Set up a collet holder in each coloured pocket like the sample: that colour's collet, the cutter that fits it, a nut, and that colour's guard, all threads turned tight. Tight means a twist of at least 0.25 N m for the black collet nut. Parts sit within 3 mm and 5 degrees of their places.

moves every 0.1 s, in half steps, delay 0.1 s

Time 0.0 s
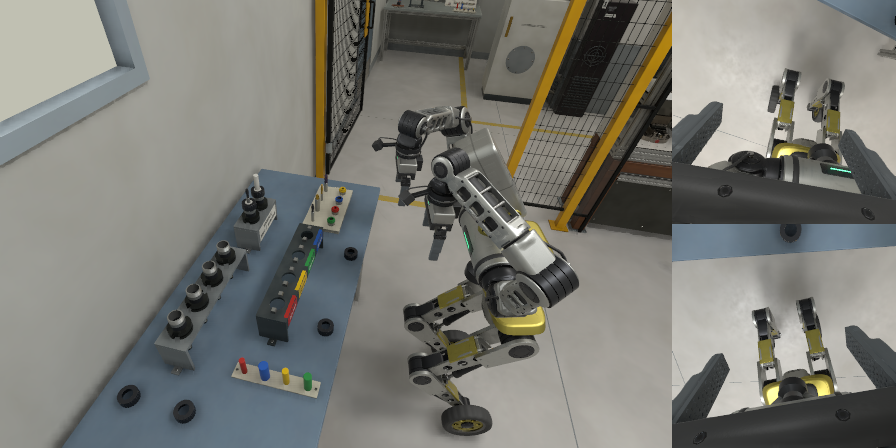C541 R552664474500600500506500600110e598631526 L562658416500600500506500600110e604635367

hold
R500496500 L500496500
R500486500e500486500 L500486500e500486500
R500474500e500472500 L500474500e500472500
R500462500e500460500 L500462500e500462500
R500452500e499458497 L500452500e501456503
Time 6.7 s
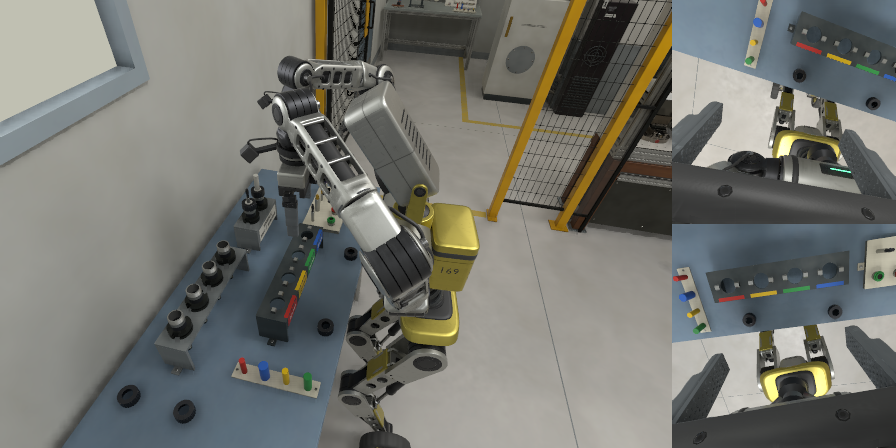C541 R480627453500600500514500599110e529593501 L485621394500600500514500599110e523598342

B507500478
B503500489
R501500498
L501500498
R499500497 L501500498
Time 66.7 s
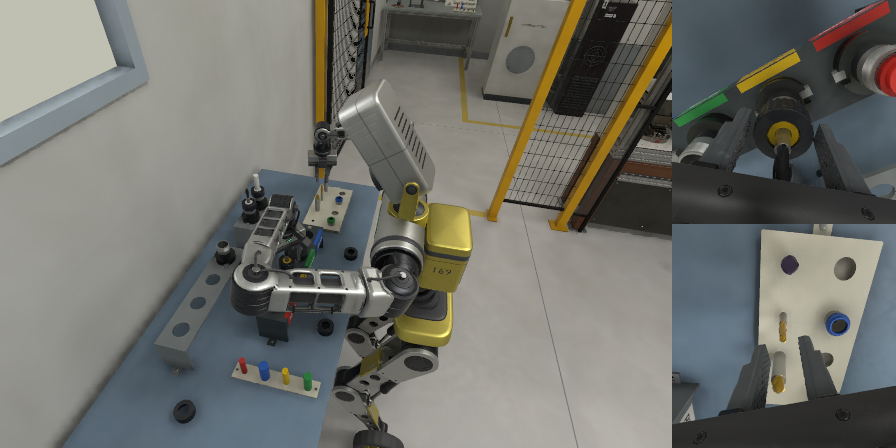C541 R492718566500600500600500508028e564659562 L469706439500600500425500434060e463645367

L500500500500388500500e505480503
L500498500500388500500
L500498500500392500500
L500500500500410500500
L500500500500434500478
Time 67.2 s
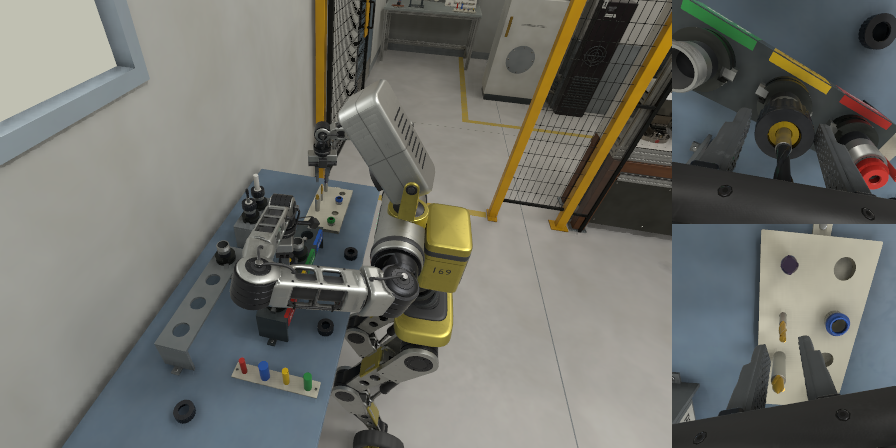C541 R492718566500600500600500508028e564659562 L469706439500600500507500400060e464641367

L500500500500462500500
hold
hold
L500500500500506500500
L500500500500526500500
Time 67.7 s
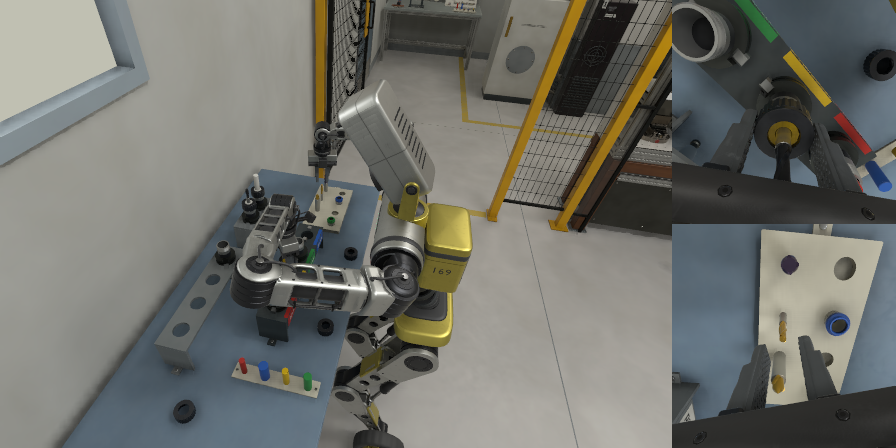C541 R492718566500600500600500508028e564659562 L469706439500600500538500407050e464640367

L500500500500550500500
L500500500500580500500
L500500500500602500500
L500500500500612500500e497510501
L500500500500614500500
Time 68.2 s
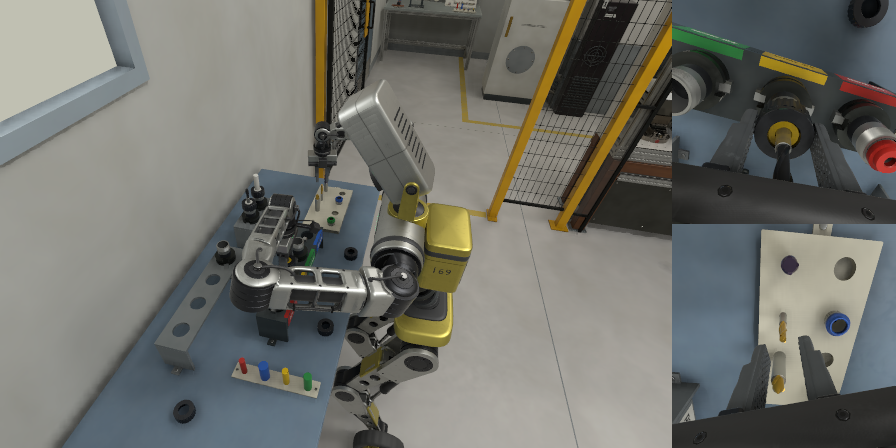C541 R492718566500600500600500508028e564659562 L469706439500600500474500404050e464643367

L500500500500614500500
L500500500500614500500
L500500500500614500500
L498500499500614500500
L498500499500612500500e499504497
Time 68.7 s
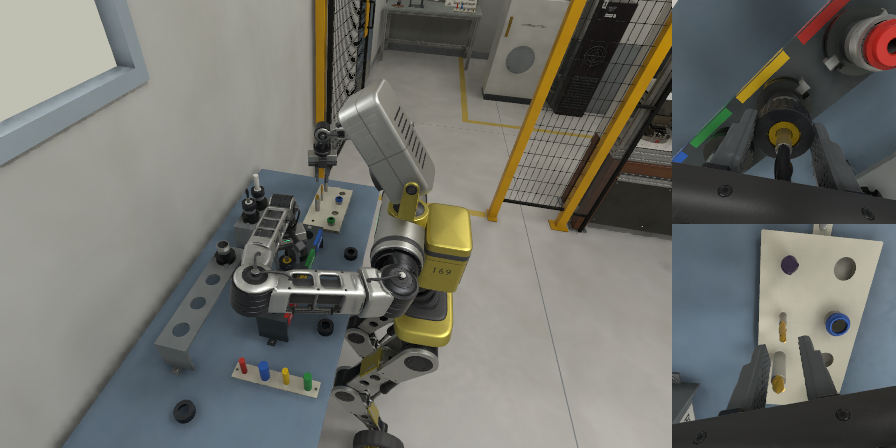C541 R492718566500600500600500508028e564659562 L469706439500600500403500475050e463646367

L498500499500612500500
L498500499500614500500
L498500499500614500500
L498500499500614500500
L498500499500614500500
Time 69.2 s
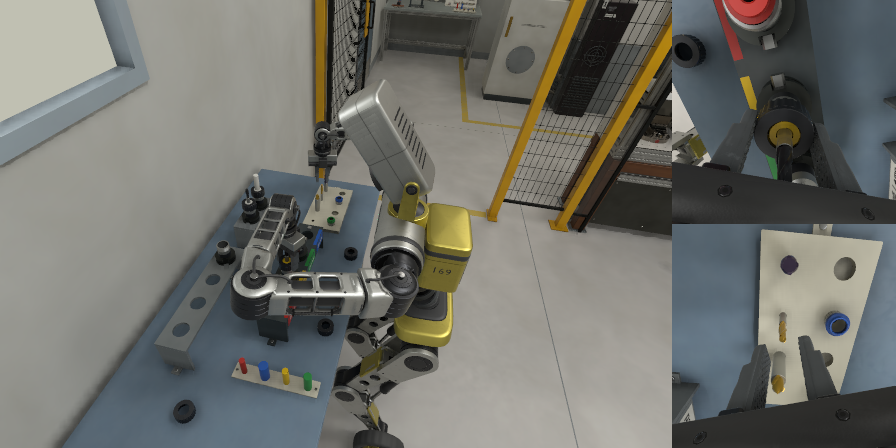C541 R492718566500600500600500508028e564659562 L469706439500600500422500563050e462649367

L498500499500614500500
L498500499500614500500e499504497
L498500499500614500500
L498500499500614500500
L497500501500614500500
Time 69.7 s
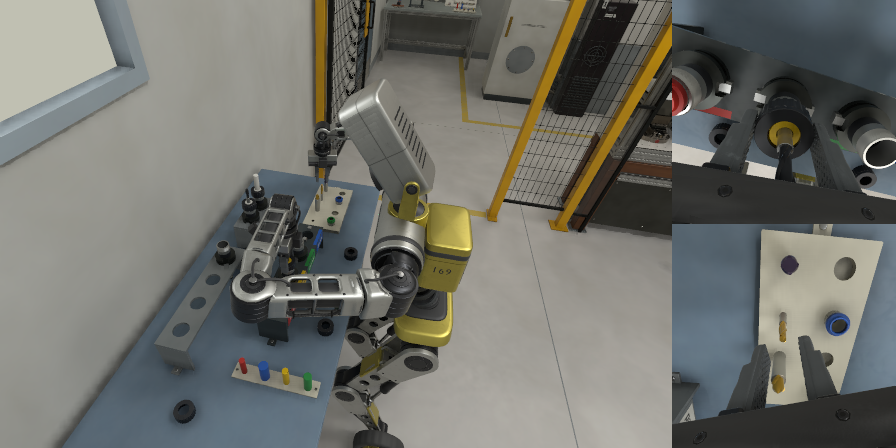C541 R492718566500600500600500508028e564658562 L469706439500600500526500597050e462652367

L497500501500614500500
L497500501500614500500
L497500501500610500500e500502500
L499500502500592500500
L499500502500568500500
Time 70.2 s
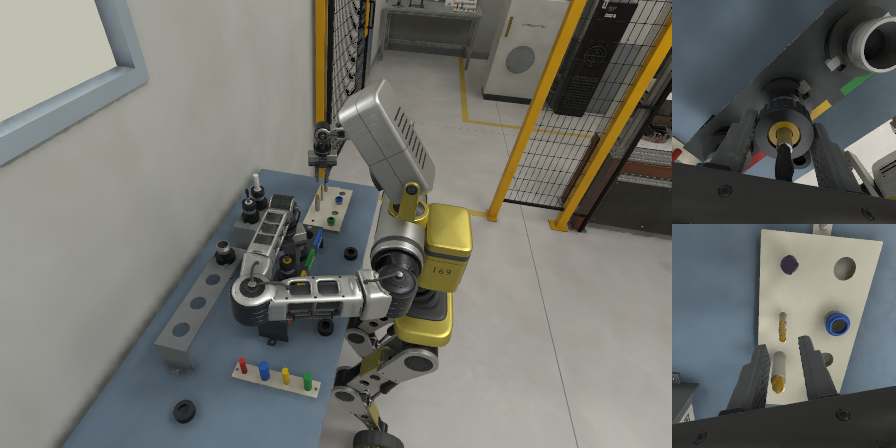C541 R492718566500600500600500508028e564659562 L469706439500600500593500537050e462654367

L499500502500538500500
hold
hold
hold
L499500502500500500511
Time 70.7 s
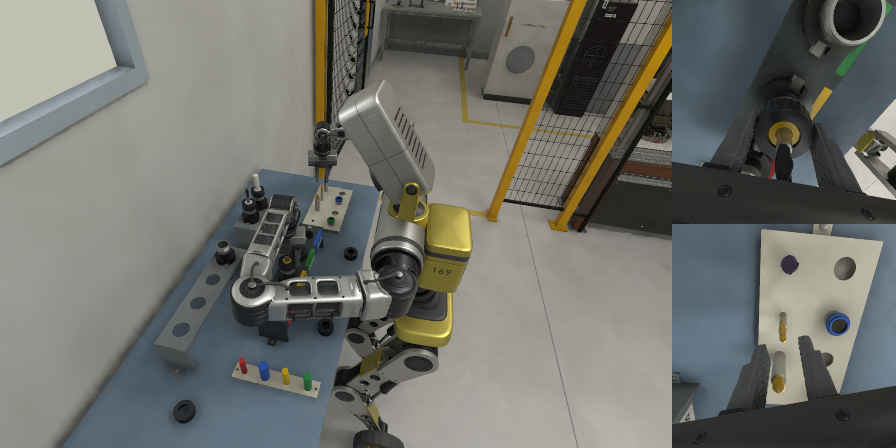C541 R492718566500600500600500508028e564659562 L469706439500600500600500506050e462655367

hold
hold
hold
L500500500500486500500
L500500500500462500500
L500500500500434500500
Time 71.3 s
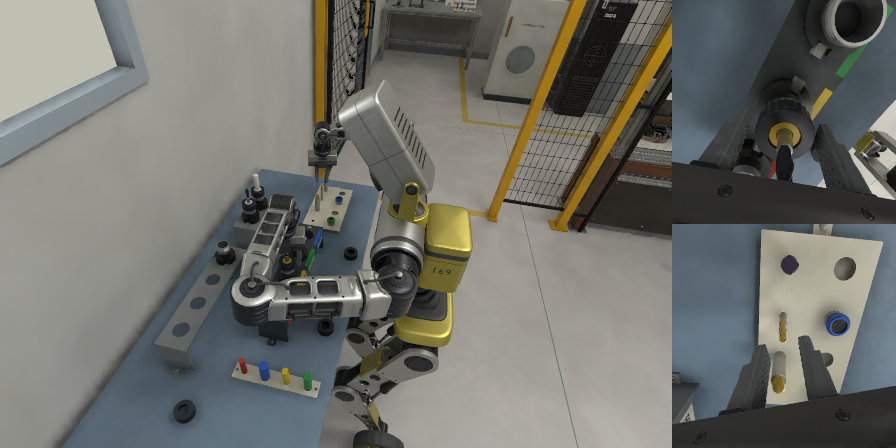C541 R492718566500600500600500508028e564659562 L469706439500600500600500509061e462655367

L500500500500408500500
L500500500500392500500e501490498
L500500500500388500500
L500500500500386500500
L500500500502386501500
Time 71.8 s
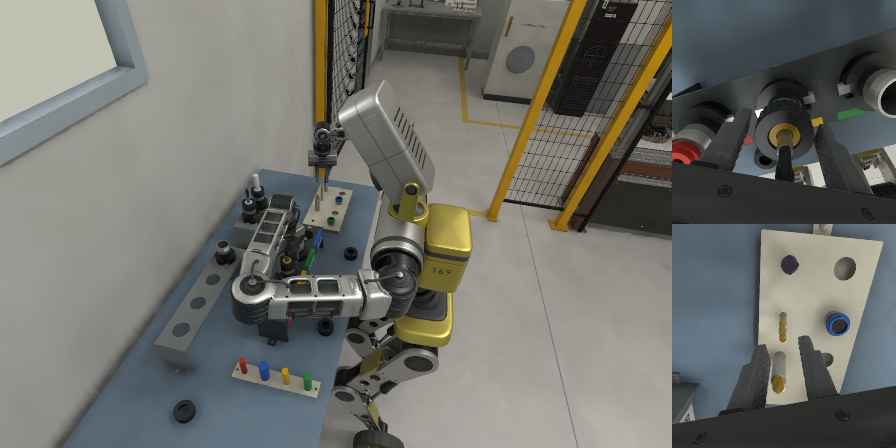C541 R492718566500600500600500508028e564659562 L469706439500600500561500579061e462653367

L500500500502386501500e502486497
L501500498500386500500
L501500498501386498500
L502500501500388500500
L500500500500388500500
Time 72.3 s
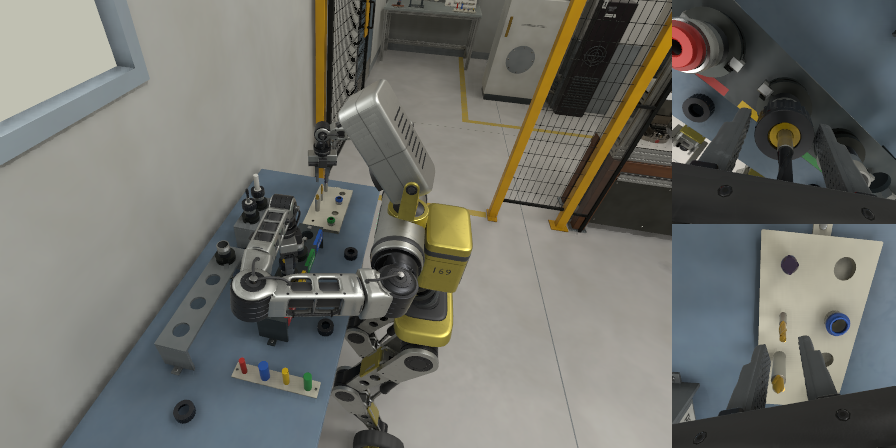C541 R492718566500600500600500508028e564659562 L469706439500600500462500592061e462650367

L500500500500386500500
L500500500500386500500e502486497
L500500500500386500500
L499500502500386500500
L500500500500386500500
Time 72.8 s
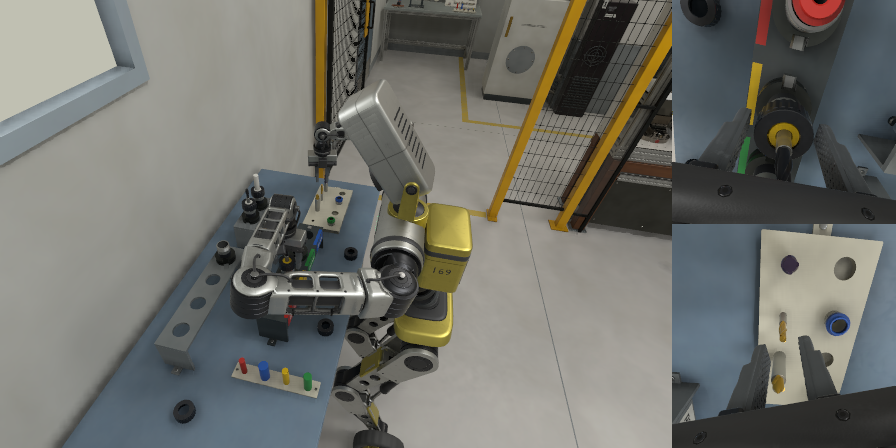C541 R492718566500600500600500508028e564659562 L469706439500600500401500514061e463648367

L500500500500386500500e503484499
L500500500500388500500
L500500500500388500500
L500500500500386500500
L500500500500386500500
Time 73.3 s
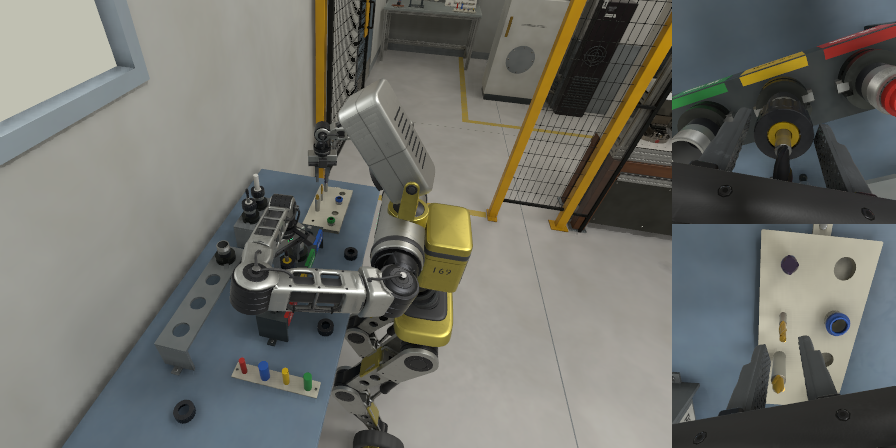C541 R492718566500600500600500508028e564659562 L469706439500600500438500421061e463645367

L502500501500386500500e505480503
L500500500500398500500
L500500500500420500500
L500500500500448500478
L500500500500476500500
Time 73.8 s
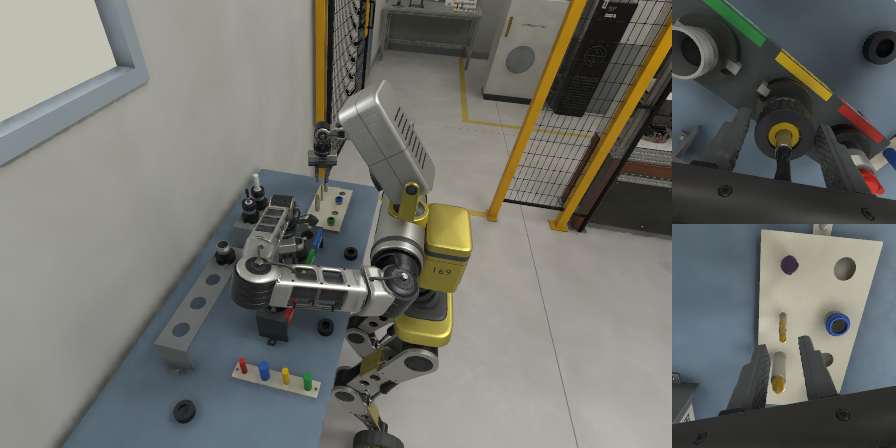C541 R492718566500600500600500508028e564659562 L469706439500600500527500404061e464641368

hold
hold
L500500500500514500500
L500500500500536500500
L500500500500566500500
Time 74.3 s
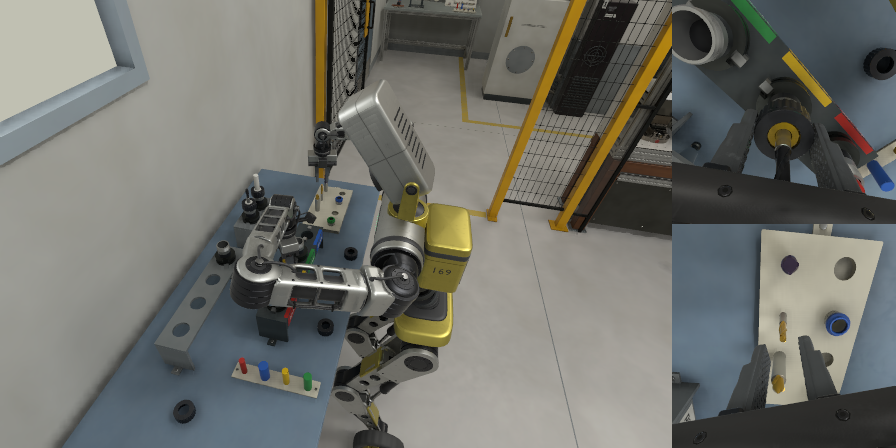C541 R492718566500600500600500508028e564659562 L469706439500600500534500406049e464641368

L500500500500592500500
L500500500500608500500
L500500500500614500500
L500500500500614500500e498508499
L500500500500614500500
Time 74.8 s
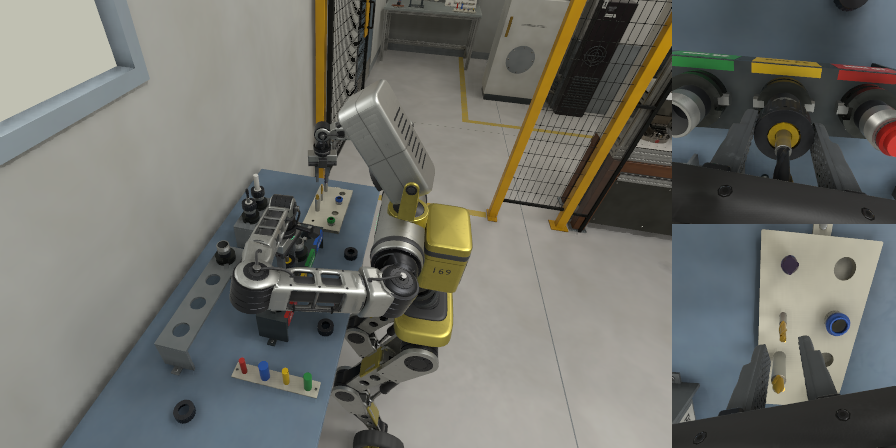C541 R492718566500600500600500508028e564659562 L469706439500600500454500411049e463645367

L500500500500614500500
L500500500500614500500
L500500500500614500500
L500500500500614500500
L500500500500614500500e498506499
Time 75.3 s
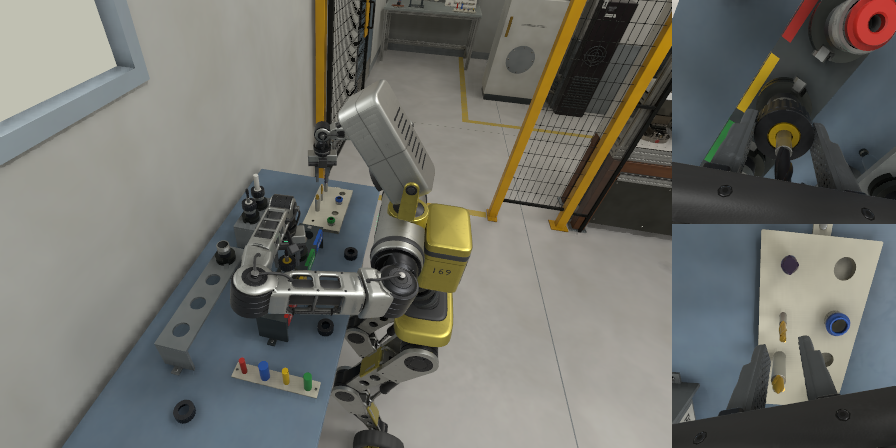C541 R492718566500600500600500508028e564659562 L469706439500600500400500496049e463648367

L500500500500614500500
L500500500500614500500
L500500500500614500500
L500500500500614500500
L500500500500614500500
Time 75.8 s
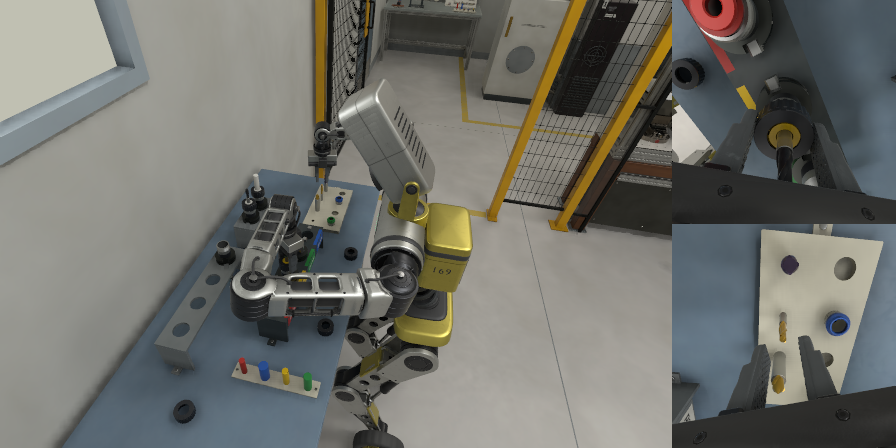C541 R492718566500600500600500508028e564658562 L469706439500600500446500584049e462651367

L500500500500614500500e500504500
L500500500500614500500
L500500500500614500500
L500500500500614500500
L500500500500614500500
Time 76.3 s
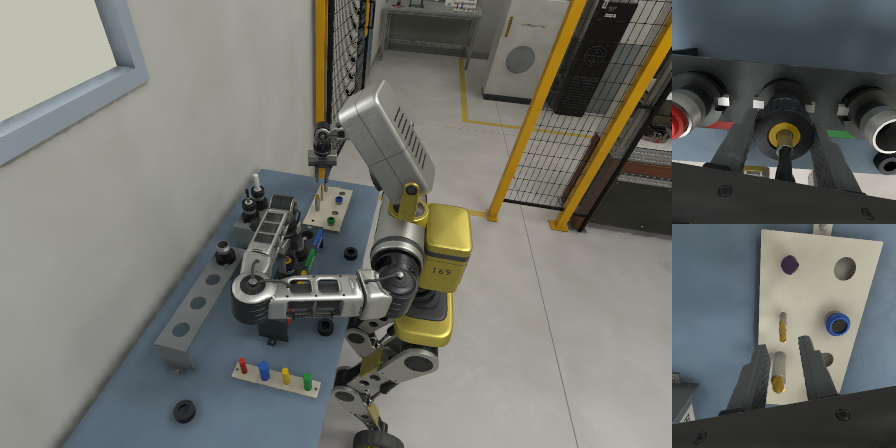C541 R492718566500600500600500508028e564659562 L469707439500600500546500589049e462653367

L500500500500612500500
L500500500500602500500e500500500
L500500500500582500500
L500500500500552500500
L500500500500524500500
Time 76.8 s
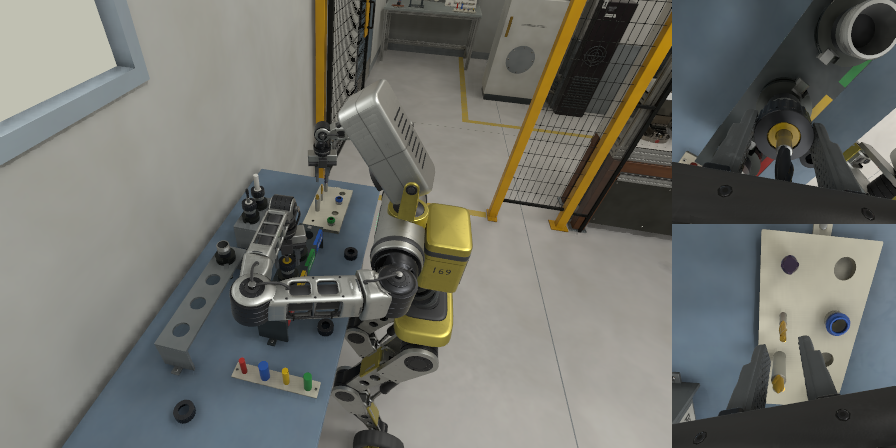C541 R492718566500600500600500508028e564659562 L469707439500600500599500516049e462654367

hold
hold
L500500500500500500511
hold
hold
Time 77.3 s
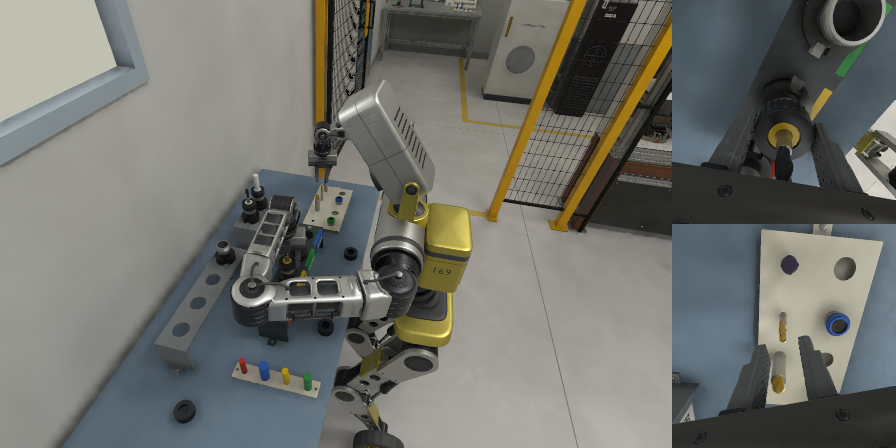C541 R492718566500600500600500508028e564659562 L469707439500600500600500505061e462655367

hold
L500500500500496500500
L500500500500474500500
L500500500500448500500
L500500500500420500500
L500500500500400500500
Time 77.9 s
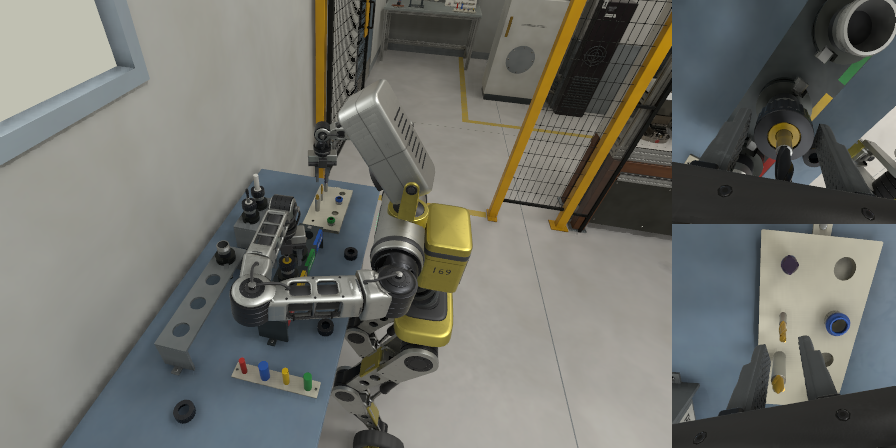C541 R492718566500600500600500508028e564659562 L469707439500600500597500524060e462654367

L500500500500390500500
L500500500500386500500e501488498
L500500500500386500500
L500498500500386500500
L500500500500386500500
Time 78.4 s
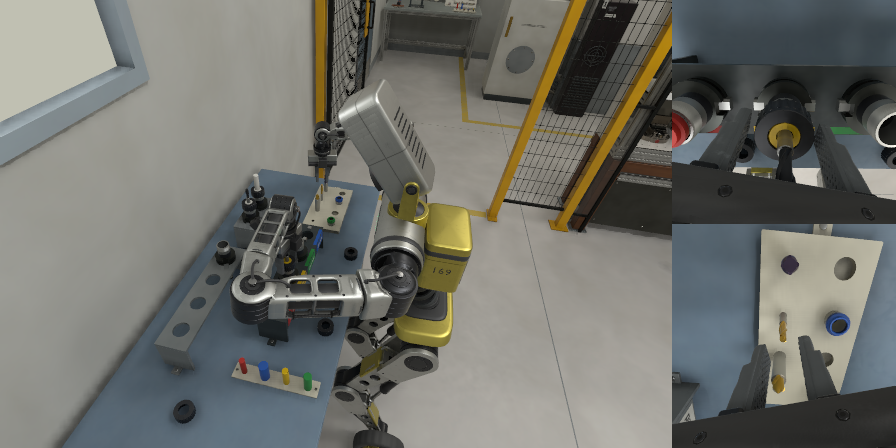C541 R492718566500600500600500508028e564659562 L469707439500600500534500594060e462652367

L500500500500386500500
L500500500500386500500e502486501
L500500500502386501500
L502500501502386501500
L500500500500386500500
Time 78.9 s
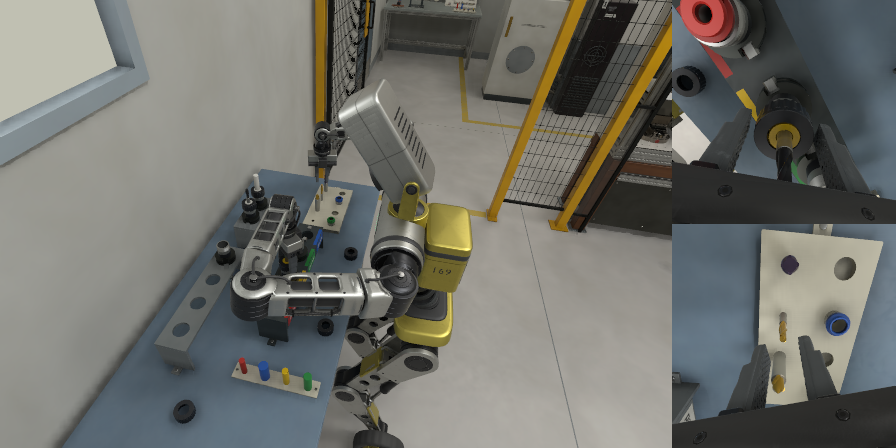C541 R492718566500600500600500508028e564659562 L469707439500600500435500576060e462650367

L500500500500386500500
L500500500500386500500e503484499
L500500500500388500500
L500500500500388500500
L500500500500386500500
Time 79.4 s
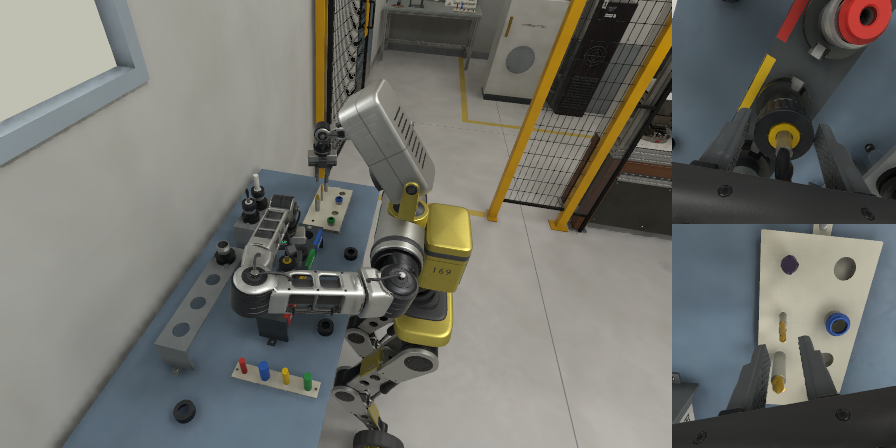C541 R492718566500600500600500508028e564659562 L469707439500600500402500482060e463647367

L500500500502386501500
L500500500502386501500e504482500
L500500500500386500500
L500498500500386500500
L500500500500390500500
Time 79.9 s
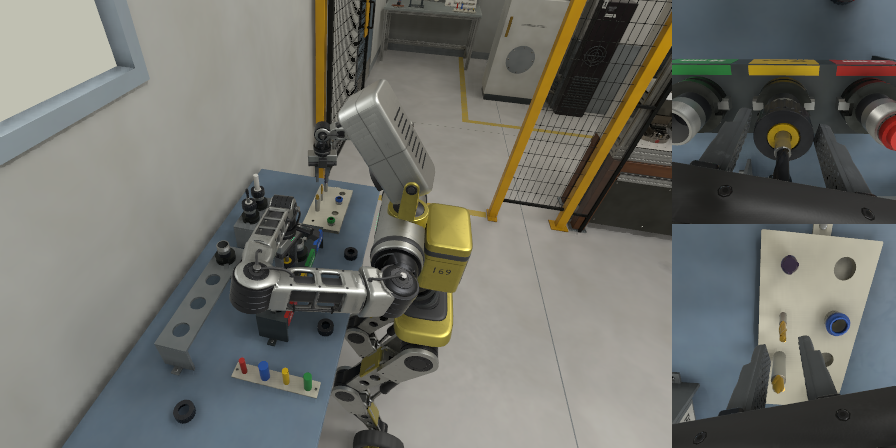C541 R492718566500600500600500508028e564659562 L469707439500600500466500406060e464643367

L500500500500408500500
L500500500500432500478
L500500500500462500500
hold
L500500500
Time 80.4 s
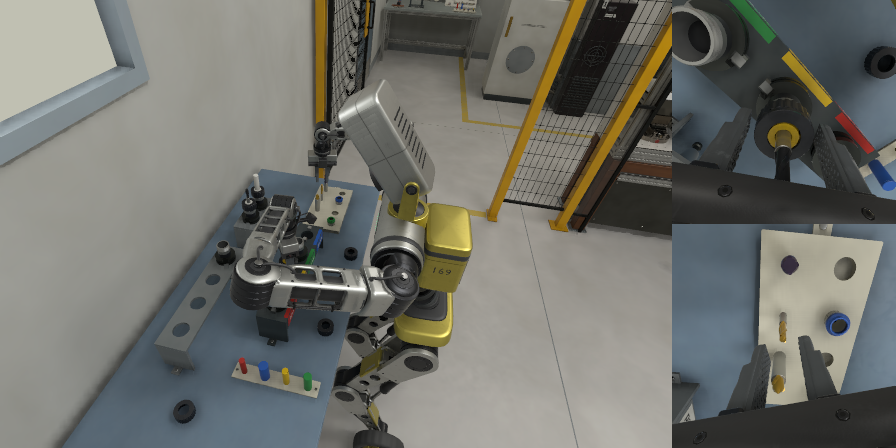C541 R492718566500600500600500508028e564659562 L469707439500600500537500407060e464641368

hold
hold
L500500500500504500500
L500500500500524500500
L500500500500550500500
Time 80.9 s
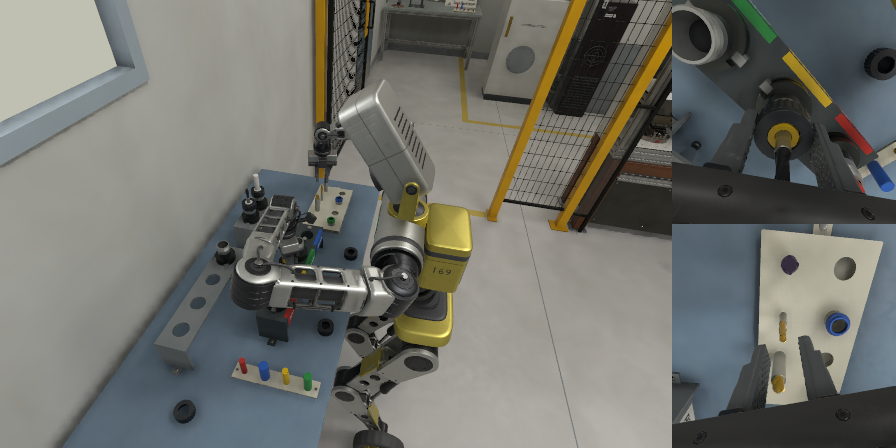C541 R492718566500600500600500508028e564659562 L469707439500600500535500406049e464641368

L500500500500580500500
L500500500500602500500e498508499
L500500500500610500500
L500500500500612500500
L500500500500614500500
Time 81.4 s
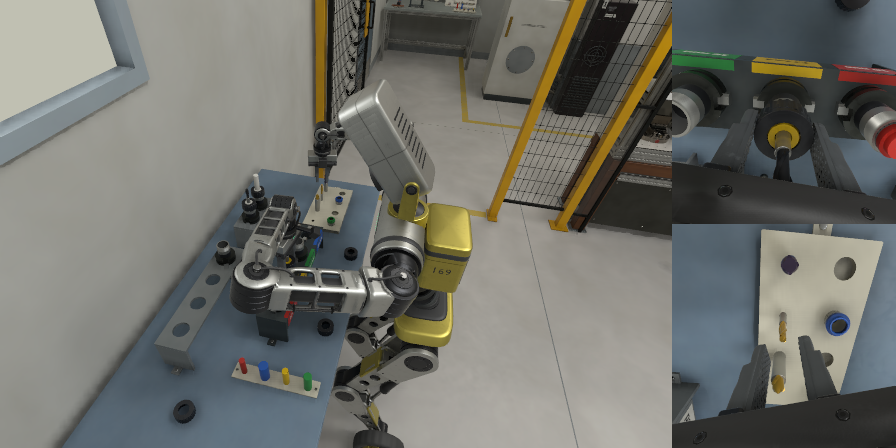C541 R492718566500600500600500508028e564659562 L469707439500600500455500411049e463644367

L500500500500614500500
L500500500500612500500
L500500500500612500500e499506502
L500500500500612500500
L500500500499614502500
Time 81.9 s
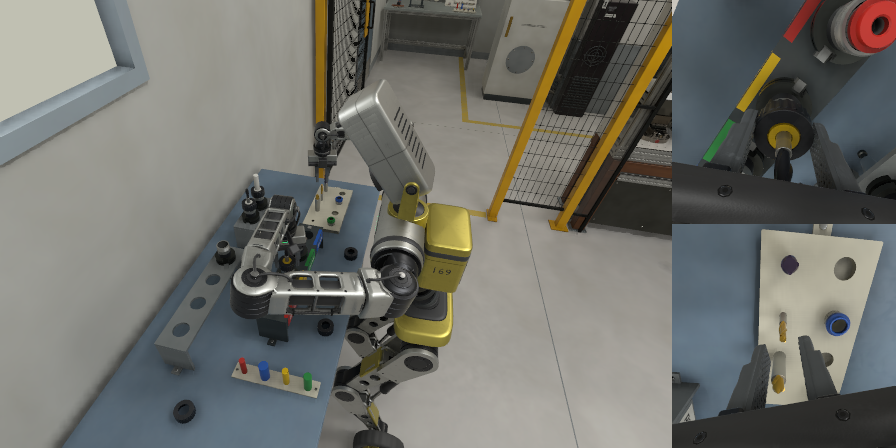C541 R492718566500600500600500508028e564659562 L469707439500600500400500493049e463648367

L500500500499614502500
L500500500500612500500
L500500500500612500500
L500500500500612500500e499506502
L500500500500614500500
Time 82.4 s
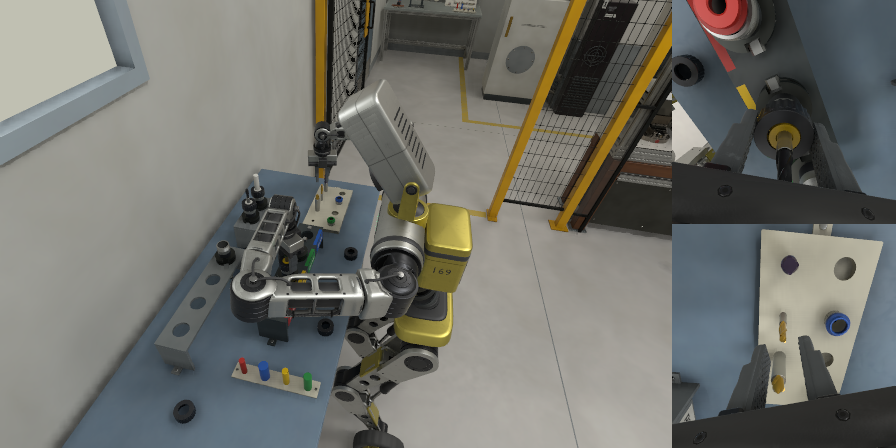C541 R492718566500600500600500508028e564659562 L469707439500600500443500582049e462651367

L500500500500614500500
L500500500500612500500
L500500500500612500500
L500500500500612500500e500500500
R500504500 L500500500500610500500
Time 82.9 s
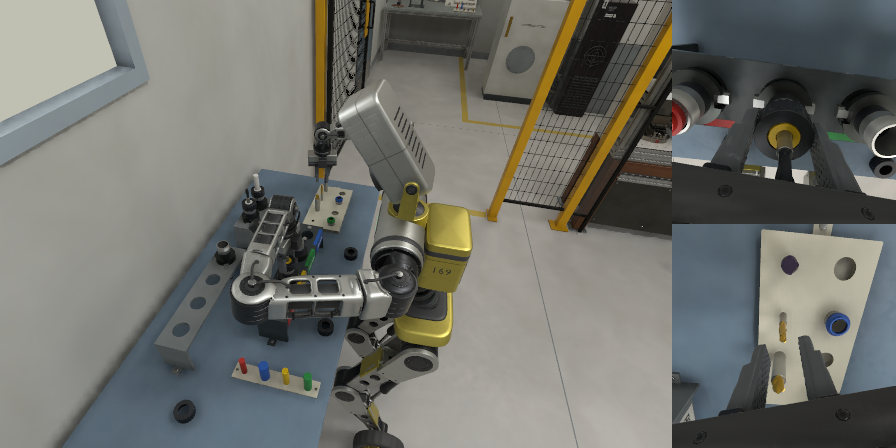C541 R492718566500600500600500508028e564659562 L469707439500600500542500591049e462653367

R499524502 L500500500500592500500
R499546502 L500500500500570500500
R500562500 L500500500500550500500
R500566500 L500500500500536500500
R500554500 L500500500500526500500
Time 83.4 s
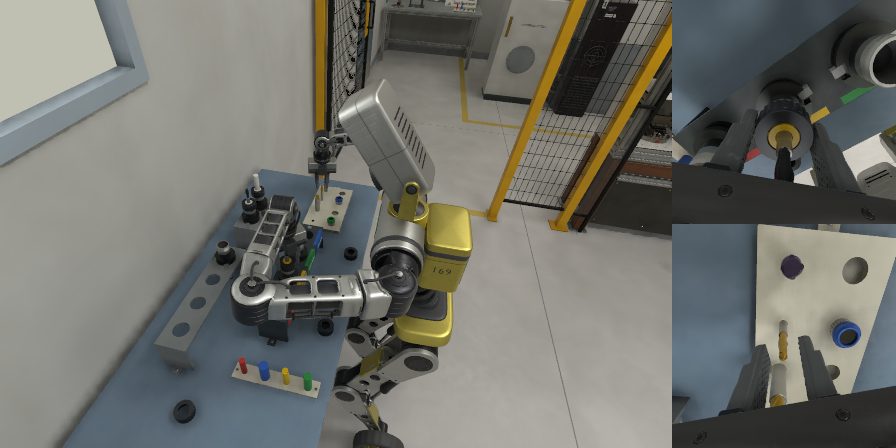C541 R492728566500600500600500508028e563659562 L469707439500600500589500546049e462654367

R500536500 L500500500500518500500
R498516499 L501500498500512500500
hold
R500500500
hold
hold
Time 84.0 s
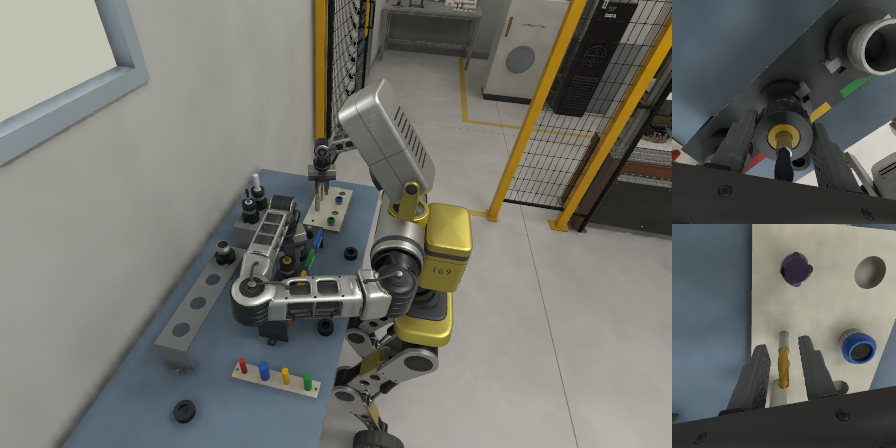C541 R492735566500600500600500508028e561660562 L469707439500600500593500537049e462654367

hold
R500498500500500500472 L500500500500502500513
hold
L500500500
L500500500500502500500
R500488500 L500488500
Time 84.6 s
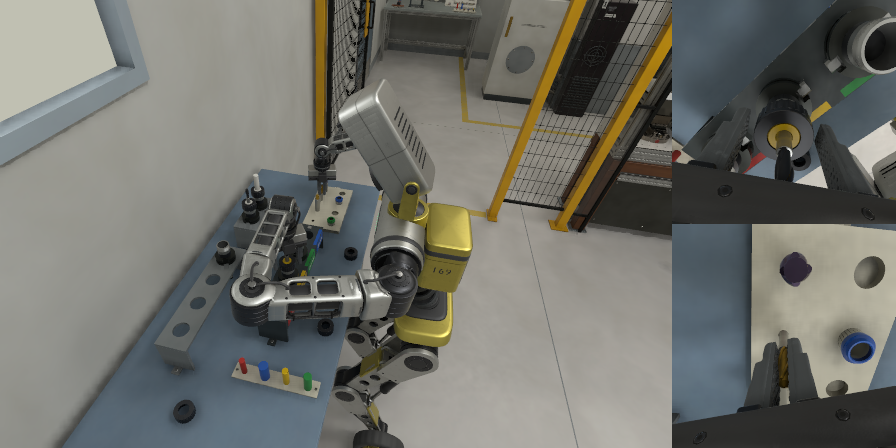C541 R492735566500600500600500508009e561660562 L469707439500600500593500537062e462654367

R500468500 L500466500
R498442492 L500438500
R496420479500498500500 L500414500
R493408461500494500500 L498406496500498500512
R489410444498490499500 L495416490500494500500
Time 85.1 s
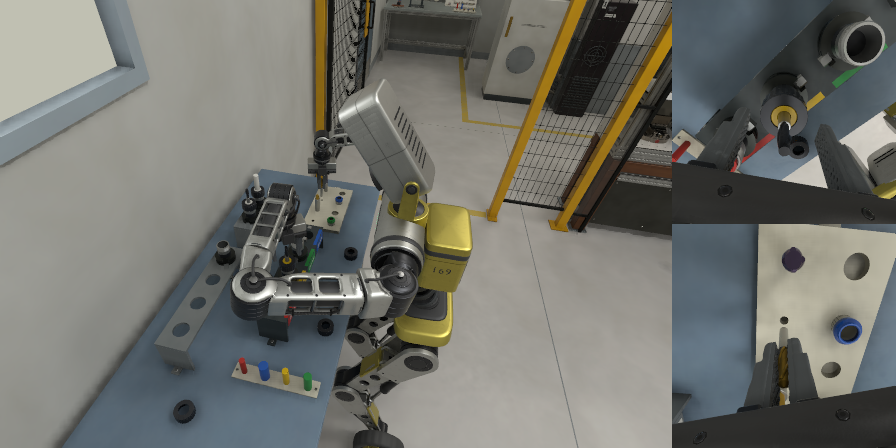C541 R492726565500600500600500509009e563659562 L469697439500600500593500536062e462649367

R487422429498486499500 L483446474500480500500
R483434415500482500500e471474499 L467486450500460500500e514490450
R482448405500478500500 L456518429498436499500e518502431
R481458400500476500500 L451538419498414499500
R482466398498474499500 L447546417500398500500
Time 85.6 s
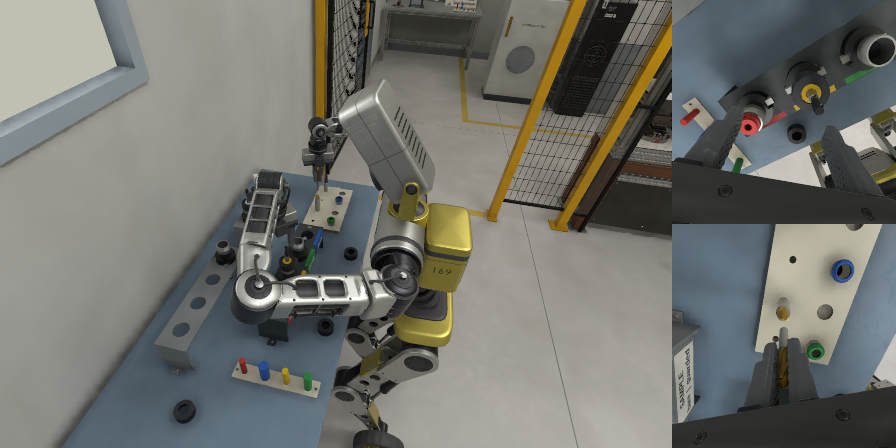C541 R488705547499600500598501521009e558654562 L464684431500600500583500555074e466643358

R482468398498474499500 L446550414500390500500
R480468397498474499500 L446550414500388500500
R480468397500472500500e432456478 L448550415500386500500
R480468397500472500500e430450469 L447550417499386502500
R480468397499474502500 L447550417499386502500
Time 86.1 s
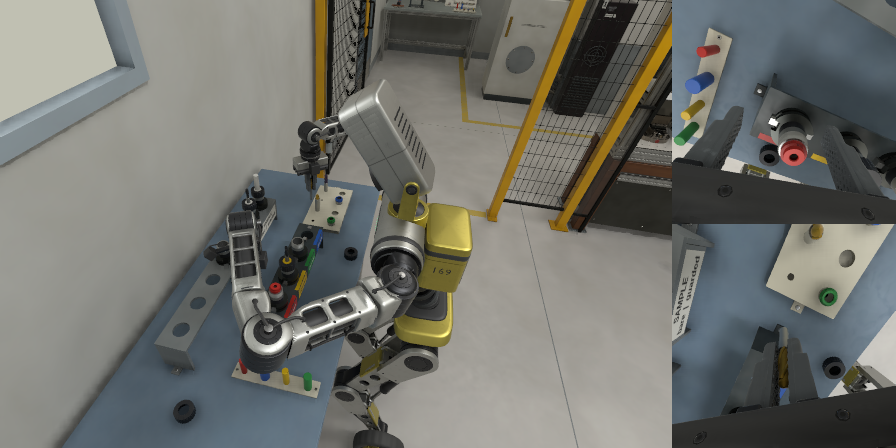C541 R483695517500600500589500546009e541644559 L449697407500600500491500600074e473651339

R480468397497474501500 L447550417500386500500e528518461
R480468397498474499500 L448548415500386500500e528514465
R480468397498474499500 L446548414500386500500e525516470
R482468398500474500500 L446550414500386500500e522518476
R480468397499474502500 L447550417499386502500
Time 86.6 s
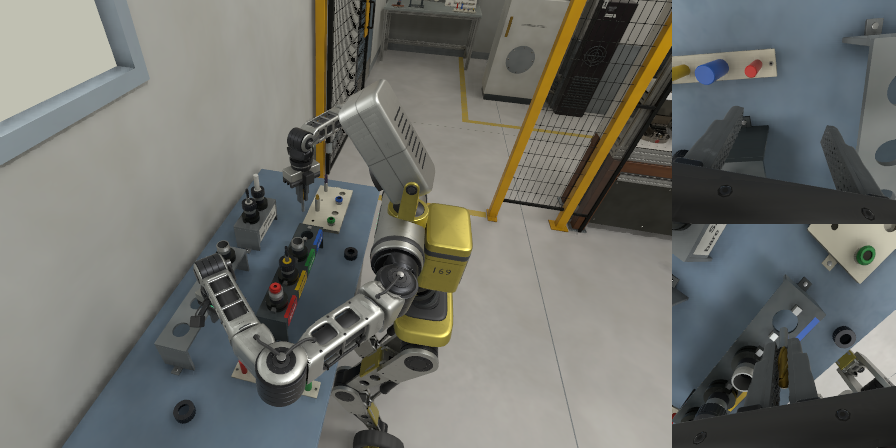C541 R478687492500600500577500564009e522633546 L436709387500600500414500551074e481656329

R480468397499474502500 L447548417499386502500
R480468397498474499500 L447550417500388500500
R482468398498474499500e450474416 L448550415500390500500
R480470397500474500500e456476413 L449550418499400502500
R481470395499472502500e460480408 L452552425499416502500
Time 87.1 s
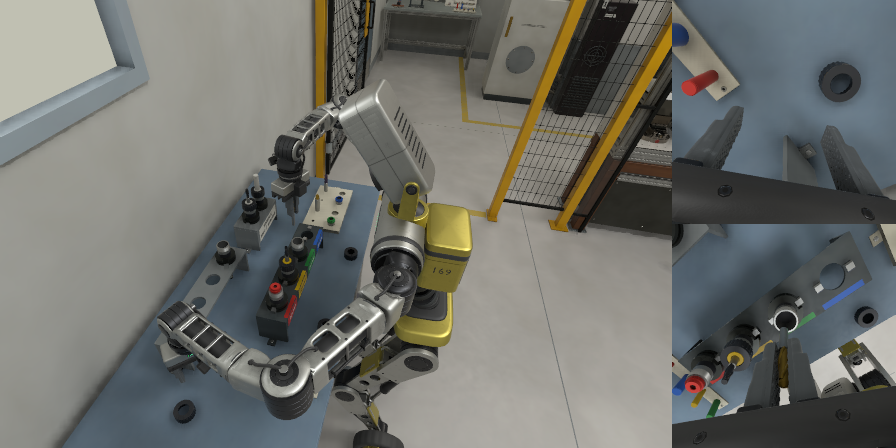C541 R472678462501600500557500582009e505625526 L421724362501600501419501442074e483661326

R480478397499472502500 L461550441499438502500
R482488398499474502500 L475546464499462502500
R482508401500476500500 L488532486499482502500
R481530403500478500500
R481548407499482502500 L500502500500500500500
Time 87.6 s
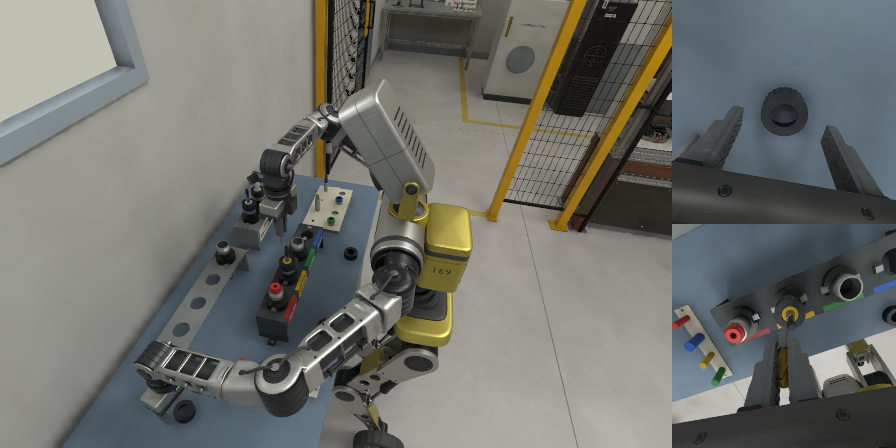C541 R467674435500600500535500594009e495624501 L412736348500600500457500410074e480665329

R483556415499486502500
R487554436499490502500
R492548463499494502500
R496534484e497512486
Re500502496
